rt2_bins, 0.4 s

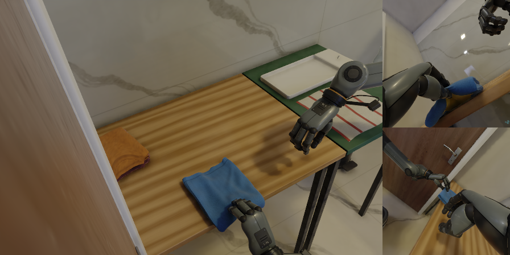R 481 -27 116, 0 15 -99, -3 99 15, 23, tips 17 27 124, 25 66 125, 6 66 125, -14 67 121. L 459 229 44, 93 -1 -36, -36 -1 -93, 0, tips 16 -39 125, 24 -55 126, 6 -54 126, -13 -47 121. Base. Camera 74 512 766, 69 -30 -66, -48 -87 -10

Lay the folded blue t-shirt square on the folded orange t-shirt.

0 128 128 128 128 128 128 195 128 128 128 128 128 128 128 128 128 128 128 128 141 128 154 128 143 128 255 128 128 128 128 128 128 128 128 128 128 128 128 128 128 128
